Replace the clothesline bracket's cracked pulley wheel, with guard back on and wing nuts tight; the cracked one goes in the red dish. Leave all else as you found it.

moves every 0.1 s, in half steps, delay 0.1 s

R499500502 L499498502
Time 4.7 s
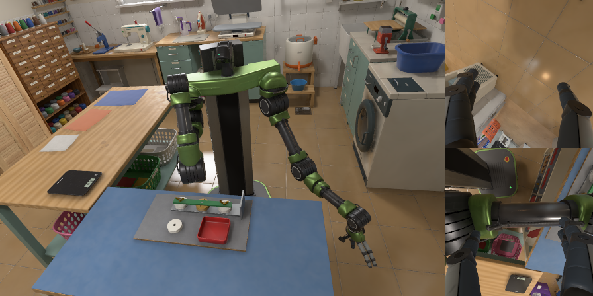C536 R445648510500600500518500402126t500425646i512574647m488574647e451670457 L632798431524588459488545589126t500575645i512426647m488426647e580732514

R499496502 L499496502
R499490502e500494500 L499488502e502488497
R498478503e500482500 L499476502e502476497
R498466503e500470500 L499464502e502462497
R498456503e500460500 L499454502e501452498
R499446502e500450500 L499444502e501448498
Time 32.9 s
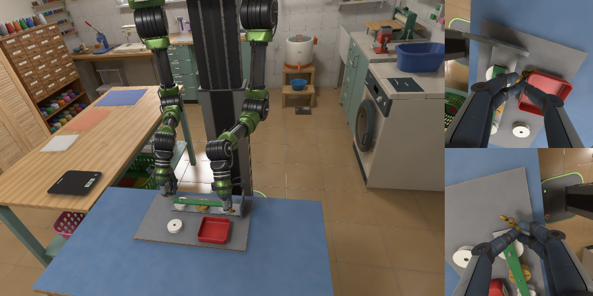C536 R423699455502600507533493594000t500495644i512507646m488503645e422640554 L485691422501600507498507400000t500503645i512491647m488495645e522638515

R497526505500500500500 L518536471499506502500
Rm500496498 L507550492
L500554500
L501544503
L501532503
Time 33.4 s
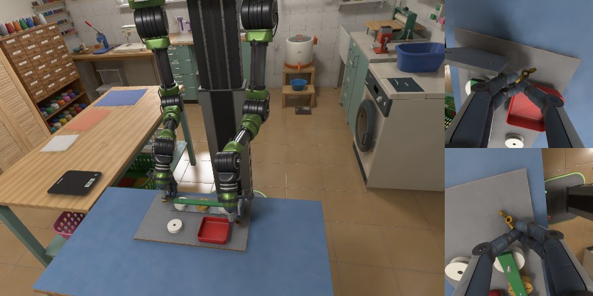C536 R422703456502600507533493594000t500496644i512503645m488504645e422640555 L488699416500600507494507400000t500503645i512491647m488496644e522637510

hold
hold
hold
hold
hold
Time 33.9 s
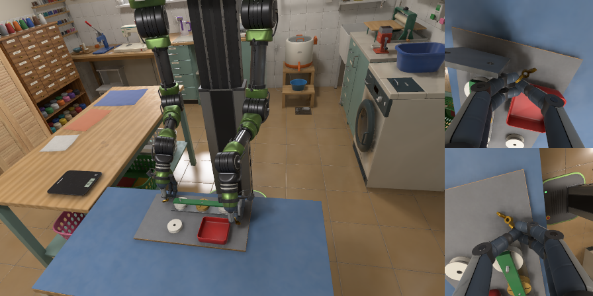C536 R422703457502600507533493594000t500496644i512503645m488504645e422640555 L488700417499600506494506400000t500503645i512491647m488497641e522637510

R500502496
R499502493
R499502490
Rt500504498i500498499m500497499
Rt500501500i500500501m500499500
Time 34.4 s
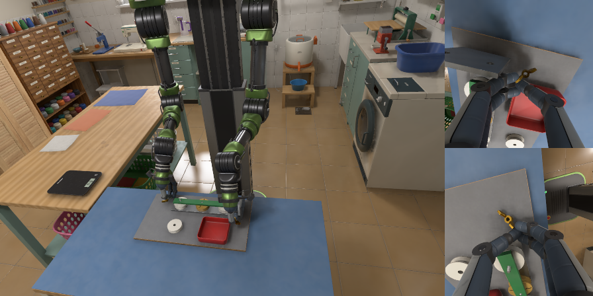C536 R422703456502600506533493594000t500496644i512503645m488504645e422640554 L488700417499600506494506400000t500503645i512491647m488497641e522637510

Ri500501501
Rm500499500
Ri500499499 L502522501
Rt500503499i500498499m500497499 L502512501
Rt500504498i500497499m500496499 L502498501
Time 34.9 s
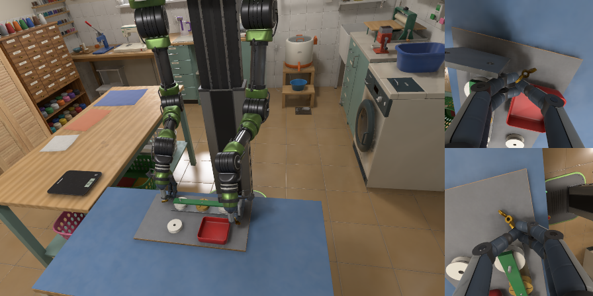C536 R422703456502600507533493594000t500496644i512504645m488505646e422640554 L488700417499600506494506400000t500503645i512491647m488497641e522637510

Rt500505498m500496498 L500476500
L502458501
L501456498
R502498505 L504466493
L511482472
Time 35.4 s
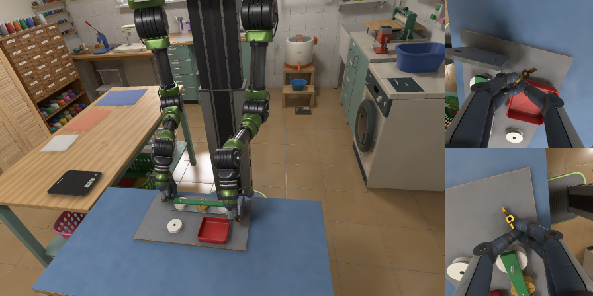C536 R422704455502600507533493594000t500497644i512503646m488504645e422640554 L489694416500600507494507400000t500503645i512491647m488497644e522637510

Ri500497499m500496499 L518494446
L519512437
Rt500506497i500496498m500495498 L517526445
Rt500507497i500495498m500494498 L511542467
L505550487
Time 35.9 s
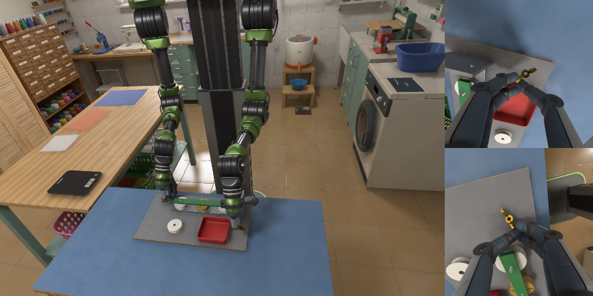C536 R422704455502600507533493594000t500497644i512503646m488504646e422640554 L492696405500600508495508400000t500503645i512491647m488497644e521634502

L502542501
Rm500494497 L501528503
hold
hold
Ri500495498
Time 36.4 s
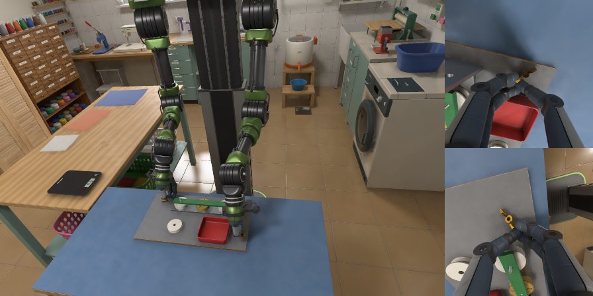C536 R422704455502600507533493594000t500497644i512503646m488504646e422640555 L492703405500600507494507400000t500503645i512491647m488497644e520633499

hold
hold
R503500504t500502499i500498499m500497499 L501502503
R505500503t500501500i500499500m500498500 L501506503
R508502502 L501508503
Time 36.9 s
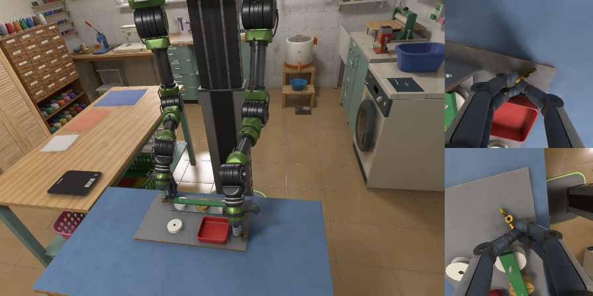C536 R422704455502600507533493594000t500497644i512503646m488504646e422640555 L492703404500600507494507400000t500503645i512491647m488497644e520633499

R510504503t500503499i500498499m500497499 L499508502
R511504504t500503499
R511504504 L499504502t500492496i500508497
hold
Rt500504498i500497499m500496498
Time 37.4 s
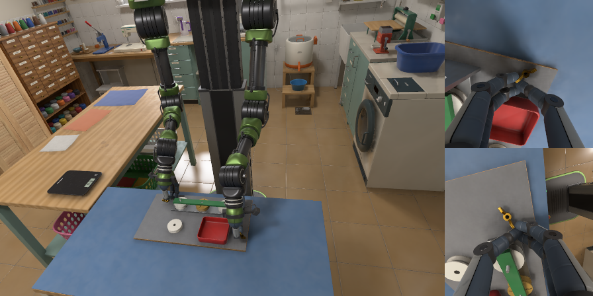C536 R424705456502600507533493594000t500496645i512503646m488504646e422640555 L492705404500600507495507400000t500503645i512491647m488497644e520633499

hold
Rt500505498
Ri500496498m500495498
Rm500496498
Rt500502499i500498499m500497499
R501498503t500499500i500499500m500499500
R501496507i500501500
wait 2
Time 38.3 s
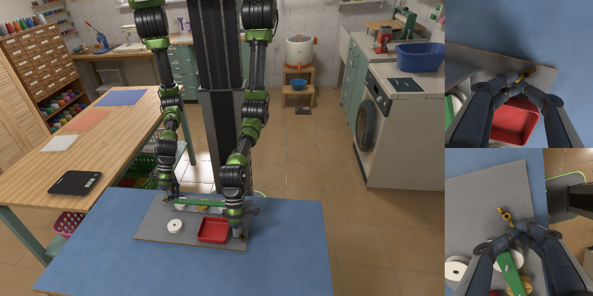C536 R424705456502600507533493594000t500496645i512503646m488504647e422640555 L492705404500600507495507400000t500503645i512491647m488497644e520633499

Rt500501499i500499499
hold
Rt500502499i500499500m500498499
Rt500501500 Lt500494497i500506498
Rt500495501i500505501m500504500 Lt500498499i500502499m500501500
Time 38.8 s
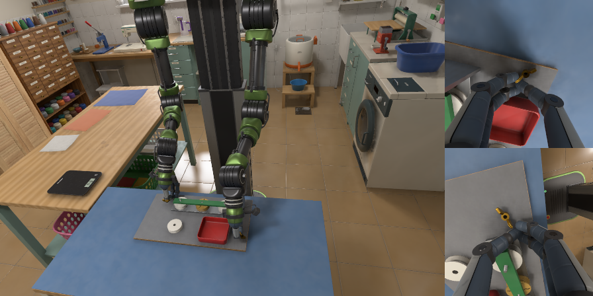C536 R424704456502600507533493594000t500496644i512504646m488504646e422640555 L492705404500600507494507400000t500503645i512491647m488497644e520633499

Rt500485501i500515501m500514500 Lt500501500i500499500m500499500
Rt500479501i500517500m500516500 Lt500502500i500498500m500498500
Rt500481500i500519500m500519500 Lt500503500i500497500m500496500
Lt500504500i500496500m500495501
Rt500495500 Lt500514500i500488500m500485502
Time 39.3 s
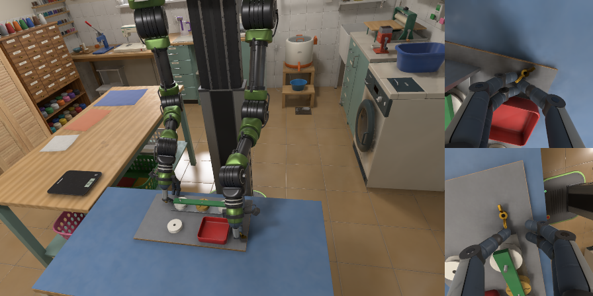C536 R424704456502600507533493594028t500476645i512521646m488521646e422640555 L492705404500600507494507400000t500506645i512488647m488495644e520633499

Ri500503500 Lt500520500i500484500m500480502
Li500488499m500484501
Lt500511500i500494500m500490501
hold
hold
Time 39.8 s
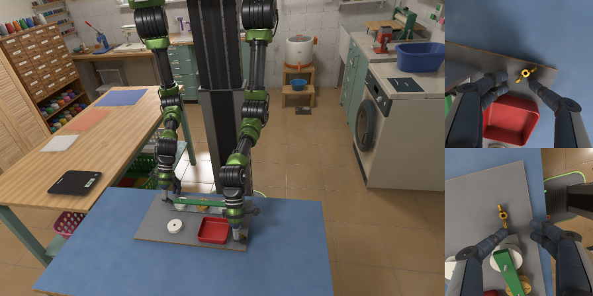C536 R424704456502600507533493594036t500473646i512526647m488526646e422640555 L492705404500600507494507400034t500526645i512474647m488476646e520633499

R501498503 L502496501m500499500
R501488503 L502486501m500499500
R501472503 L501474503
R502452501 L501450503
R503440499 L500430504
R516446493500498500500 L496420516497502501500
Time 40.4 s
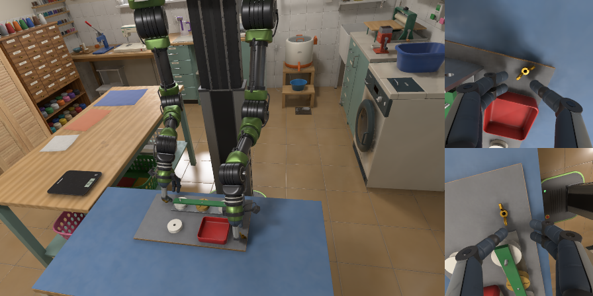C536 R424700456502600507533493594036t500473646i512526647m488526646e422640556 L492701404500600507495507400036t500527645i512474647m488474647e520634500

R536462481500494500500 L491424529497504501500
R567480462497488501500 L488444539496506500500
R594492447497484501500 L489462537496506500500
R601496442497482501500 L493484528
R593498448498484499500
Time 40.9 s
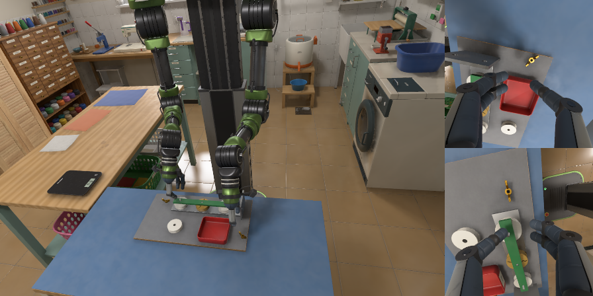C536 R434693451502600506527494596036t500473646i512526647m488526646e423640549 L490687410501600504492504400036t500527645i512474647m488474647e522636506

R562502466498488499500 L500498504
R535510483
R512526495
R504538500
R501538503
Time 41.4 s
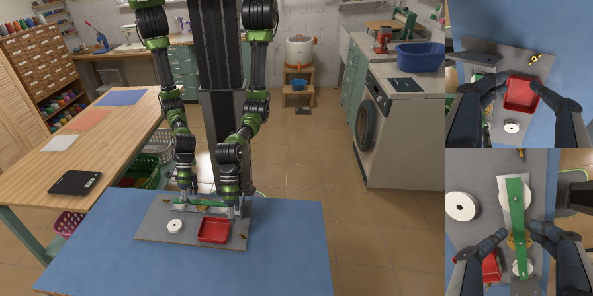C536 R447695443501600505519495598036t500473646i512526647m488526646e426639541 L490686411500600504491504400036t500527645i512474647m488474647e522636508

R499528502
hold
hold
R501500503
hold
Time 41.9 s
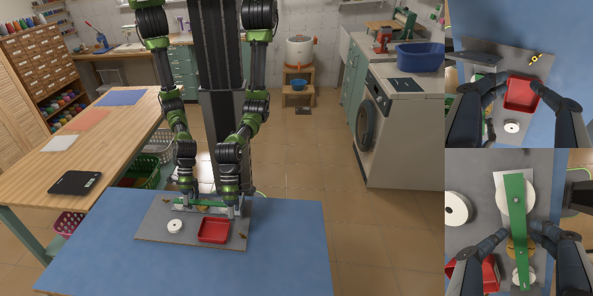C536 R447700443501600505519495598036t500473646i512526647m488526646e426639541 L490686411500600504491504400036t500527645i512474647m488474647e522636507

hold
Rt500504500i500496500m500496500 Lt500504500i500496500m500496500
Rt500505500i500495500 Lt500513500i500487500m500487500
Rt500505500m500496500 Lt500516500i500484500m500484500
Rt500505500i500495500m500496500 Lt500512500
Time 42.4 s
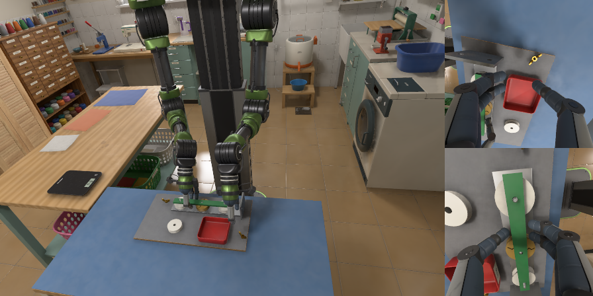C536 R447700443501600505519495598031t500475646i512523647m488524646e426639541 L490686411500600504491504400043t500531645i512471647m488471647e522636507

Rt500505500i500495500m500496500
Rt500505500i500495500m500496500
Rt500502500i500495500m500496500 Lt500501500
Rt500499500i500500499m500495500
Rt500507497i500495498m500496498
Rt500519492i500487495m500488496
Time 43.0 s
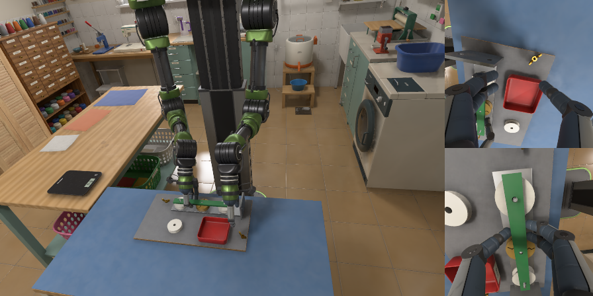C536 R447700443501600505519495598022t500479646i512518647m488518647e426639541 L490686411500600504491504400067t500543645i512458647m488458647e522636507

Rt500529485i500479491m500481491
Rt500530485i500476490m500478491
R499496502t500528486
R501486503m500478490
R501472503
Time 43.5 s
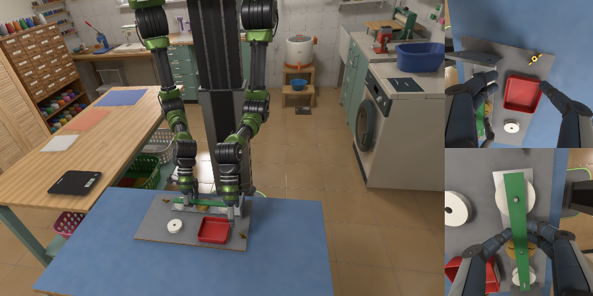C536 R447700443501600505519495598017t500483644i512518646m488518646e426639541 L490686411500600504491504400068t500543645i512458647m488458647e522636507

R501458503t500527486
R499452502
R499462502
R499478502
R489490503500502500500
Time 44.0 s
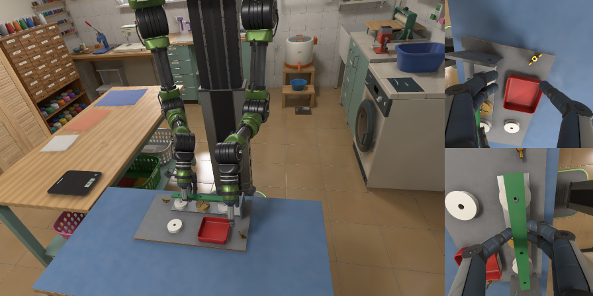C536 R447692443501600505519495598017t500483644i512518646m488518646e426639541 L490686411500600504491504400068t500543645i512458647m488458647e522636508

R474496506500504500500
R445498513500508500500
R416498520500514500500 L497498505
R382498528500520500500 L488498514
R354500533500524500500 L471498527
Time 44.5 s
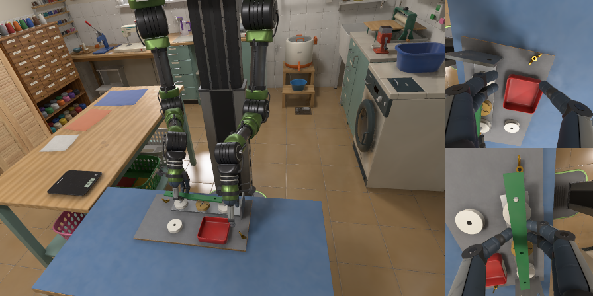C536 R436692445502600505525495597017t500483644i512518646m488518646e424639544 L490686411500600504491504400068t500543645i512458647m488458647e522636508

R332500535499526502500 L442498555
R324498537499528502500 L417500580
R326498538499528502500 L393500603
R338500536500526500500 L382502610
R364506530501522503500 L390512604
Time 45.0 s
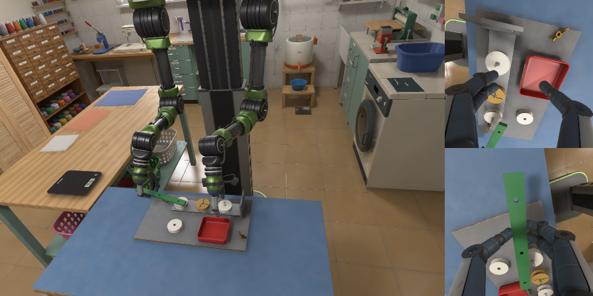C536 R400692452503600504544495590017t500483644i512518646m488518646e422640551 L474686426501600503491503400068t500543645i512458647m488458647e521638514

R393514523501516503500 L409528587
R430518516501510503500 L440552558
R458516509499506502500 L467570534
R482508504 L487572516
L498562508
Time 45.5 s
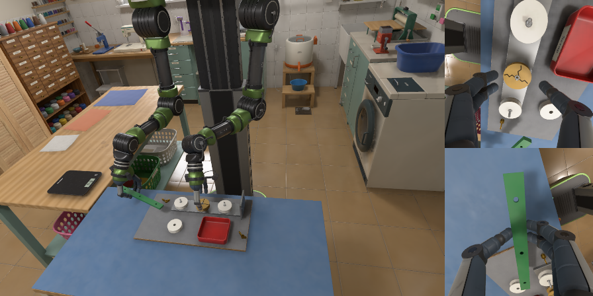C536 R381695456503600504553495585017t500483644i512518646m488518646e421640549 L458694440501600503491504400068t500543645i512458647m488458647e519638519

L501542503499500502500
Rt500526487m500477489 L503524502
L502510501
hold
hold
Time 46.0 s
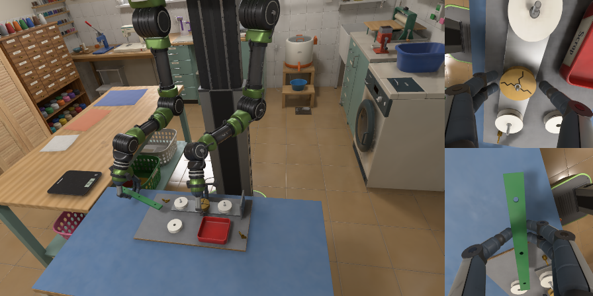C536 R381695456503600504553495585017t500483644i512518646m488518646e421640549 L457704441500600503491503400068t500543645i512458647m488458647e518638519

hold
Lt500495500i500505500m500505500
hold
Lt500495500m500505500
Lt500495500i500505500m500505500
Lt500495500i500505500m500505500
Lt500495500i500505500m500505500
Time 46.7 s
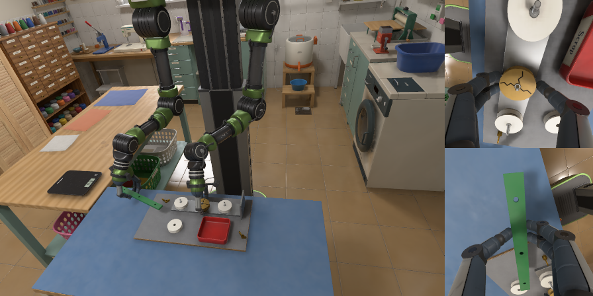C536 R381695456503600504553495585017t500483644i512518646m488518646e421640549 L457704441500600503491503400056t500537645i512464647m488464647e518638519

Lt500495500i500505500m500505500
Lt500499500i500506500m500505500
Lt500498500i500502500m500502500
Lt500491498i500507498m500506499
Lt500484496i500511497m500511497
Lt500482495i500513497m500513497
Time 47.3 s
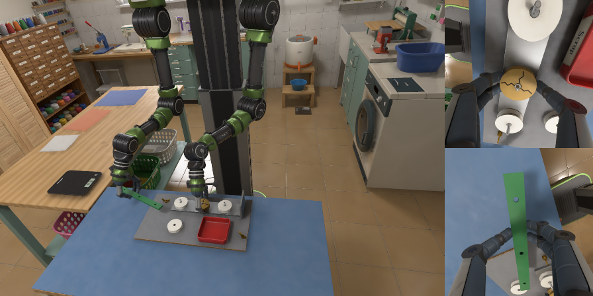C536 R381695456503600504553495585017t500483644i512518646m488518646e421640549 L457704441500600503491503400049t500534645i512468647m488467647e518638519

L502492501t500483496i500513497m500513497
L501480503i500514497
L501466503m500513497
L503454504
L502456501
